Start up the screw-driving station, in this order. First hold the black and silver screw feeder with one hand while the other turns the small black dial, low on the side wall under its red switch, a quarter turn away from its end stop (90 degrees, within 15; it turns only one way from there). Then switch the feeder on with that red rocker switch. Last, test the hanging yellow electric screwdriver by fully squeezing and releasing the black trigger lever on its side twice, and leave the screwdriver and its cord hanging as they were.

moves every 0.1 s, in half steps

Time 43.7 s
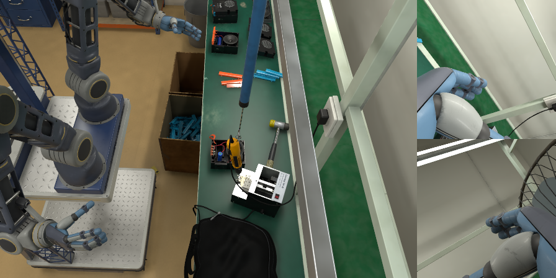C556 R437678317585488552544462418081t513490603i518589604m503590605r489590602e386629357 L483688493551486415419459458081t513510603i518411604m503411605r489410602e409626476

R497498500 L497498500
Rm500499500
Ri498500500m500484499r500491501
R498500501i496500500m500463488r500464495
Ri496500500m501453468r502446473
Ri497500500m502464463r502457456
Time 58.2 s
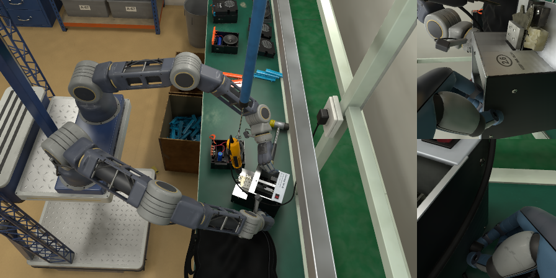C556 R555797366500573568588533465002t513529604i513550606m506537557r492534550e466706336 L563773400554577466532518593000t512466604i517457605m502455605r489454602e483694451

R494496502490500463500m500500497r500500498
R494496502491500464500
R494496502490500465500
R492496503487500465500m500501498r500501498
R492496503487500465500
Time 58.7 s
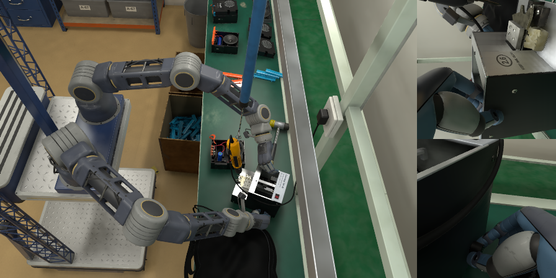C556 R555797366522576561593502464002t513529604i513550606m506537554r492535548e458713326 L563773400554577466532518593000t512466604i517457605m502455605r489454602e483694451

R492496503488500467500
R492496503488500467500e471552477
R495496504487500468500e473550483
R495496504487500472500
R494496502492500481500
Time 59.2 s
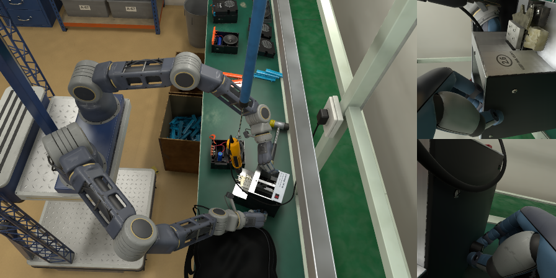C556 R555797366545573552589470465002t513529604i513550606m506538553r492535547e450726320 L563773400554577467532518593000t512466604i517457605m502455605r489454602e483694451

hold
hold
hold
Rt502522491i505475488r500501500
Rt500508497i501491497
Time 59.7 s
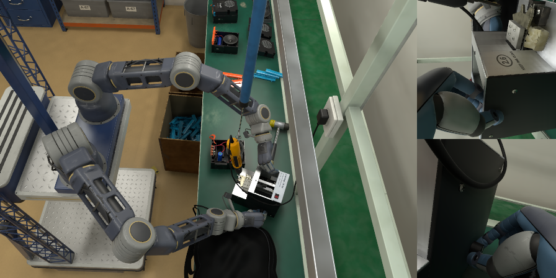C556 R555797366547572551588467465003t513529604i513550606m506538553r492535547e450728319 L563773400554577467532518593000t512466604i517458605m502455605r489453602e483694451

Rt500499500i500501500r500499500
Rt500497500i500503500r500499500
R497496500499500498500t500496500i499505500
Rt500490500i500510499m500500502r500499504
Ri500508499m500499506
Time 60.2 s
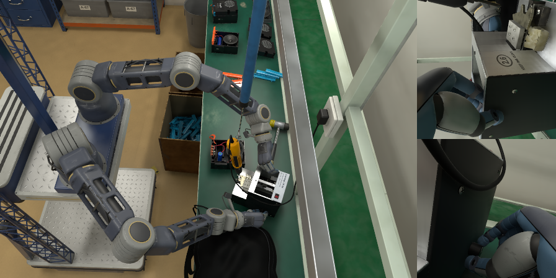C556 R555796366548572551587466465012t513523604i512556606m506538553r492535548e449728319 L563773400554577467532518593000t512466604i517458605m502455605r489454602e483694451

Rt500495500i500504499m500499504r500500506
R498498501t500499500m500500505r500500505 Lm503513493r501502500
Rt500501500i500499500m500500505
hold
R494492495500500503500 L498496501
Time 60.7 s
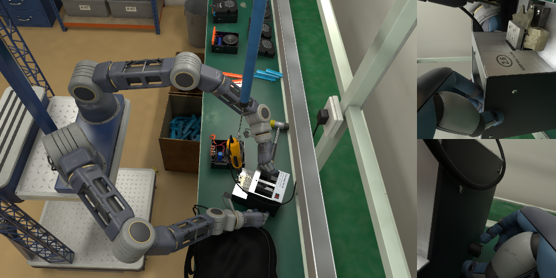C556 R555797366548572551588466466018t513518604i513560605m506536562r492534555e449728319 L563773400554577467532518593000t512466604i517458605m501455605r489453602e483694451

R487484489499500506500 Li499517491m504513492r500504499
R483474483499500508500
R480464480498500511500
R480448475498502514500
R482432476497502517500
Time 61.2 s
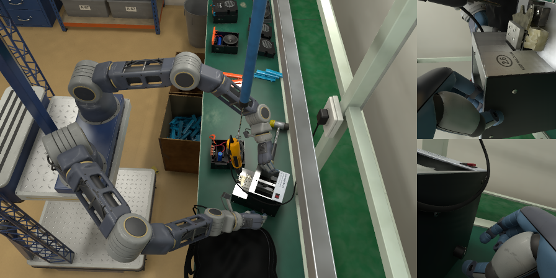C556 R550789361542576549590473465017t513518604i513560605m506537562r492534555e449712317 L564773400554577467532518593000t512467604i517458605m501455605r489454602e483694451

R490414483498502521500
R497400490498502524500
R508394497496502525500
R515398507496502525500
R528428532497502520500
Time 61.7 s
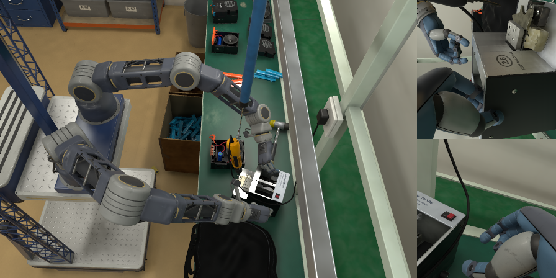C556 R550764359525585546593492464017t513518604i513560605m506537562r492534555e452676332 L564773400554577467532518593000t512467604i517458605m501455605r489454602e483694451

R539464554496502515500
R536494558498500511500
R528510546499500506500
R516522526500502503500
R505524514
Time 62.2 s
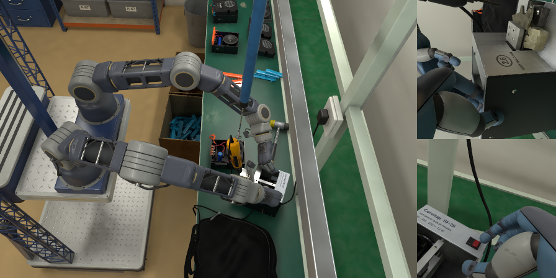C556 R559762371518588545593500463017t513518604i513560605m506537562r492534555e463671350 L564773400554577467532518593000t512467604i517458605m502456605r489454602e483694451

R501524504498500501500
R498520501
R497518500
R496522501
R497518502i500501501
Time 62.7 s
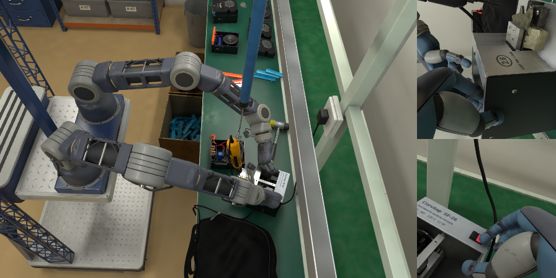C556 R559767371518588544593499462016t513518604i513558604m506537562r492534555e464674350 L564773400554577467532518593000t512467604i517458605m502456605r489454602e483694451

Ri499503501
Ri499504502
Ri498505502
R492514506t500493500i498513501 Lt504477489i499513494m502510495
R491506504t500485500i498524500 Lt501492497i500504498m501503498r500501500
R491494501i498527499 Lt500501500i500499500m500499500r500499500
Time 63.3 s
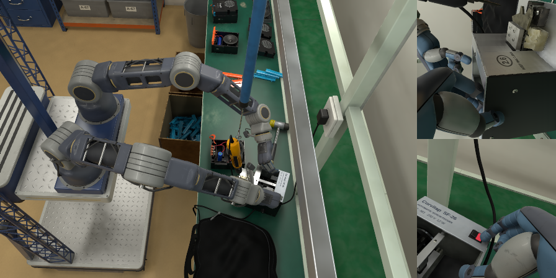C556 R559766371518588544593500463037t513507604i512576606m506537562r492534555e464674350 L564773400554577467532518593000t512469604i518457605m501455605r489454602e483694451

R492476496i499525498 L496492501t500503500i498497500m500497500r500496500
R490458490503502500500t500497500i500507499 L492486503t500504500i499495500m500495500r500494500
R474454481506508498500i501494501 L489482505t500513500i499484500m500484501r500490500
R456462473510514497500i501490501 L487480507m500489500
R438468466515522497500 L484474512t500508500i500489500m502491500r501492500
